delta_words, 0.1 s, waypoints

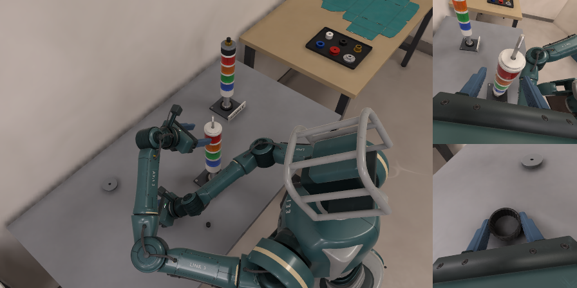R -244 1220 626, -81 58 14, 16 0 99, 55. L -53 924 752, 61 57 55, 67 0 -74, 69. Base. Camera 1239, 0 79 61, 100 0 0

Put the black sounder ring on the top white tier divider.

R up 1 near 1 tipaway 0 close 8 L left 90 down 50 away 10 ccw 11 B500500500
